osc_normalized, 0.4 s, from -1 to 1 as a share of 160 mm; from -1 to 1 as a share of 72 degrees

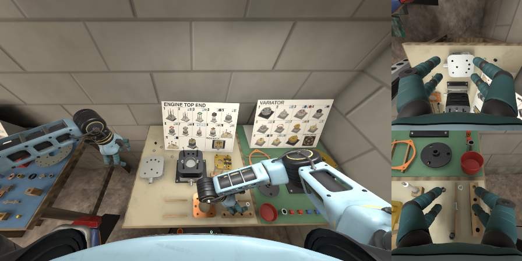R 252 -193 878, 1 -71 -70, -100 -1 0, 57, tips 19 -34 131, 19 40 131, -19 39 131, -19 -39 131. L 397 326 1004, 0 0 -100, 100 1 0, 57, tips 18 36 131, 19 -37 131, -19 -36 131, -19 37 131. Base. Head 0 52. Camera 129 2 1526, 62 0 -79, 0 -100 0

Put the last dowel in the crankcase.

[0.004, 0.000, -0.094, -0.019, -0.001, 0.001, 0.54, 0.000, 0.061, 0.001, 0.000, -0.081, 0.001, 0.000, -0.082, 0.001, 0.000, 0.083, 0.001, -0.001, 0.000, 0.000, 0.000, 0.000, 0.000, -0.02, 0.000, 0.000, 0.000, 0.000, 0.000, 0.000, 0.000, 0.000, 0.000, 0.000, 0.000, 0.000, 0.000, 0.000, 0.000, 0.000, 0.000]
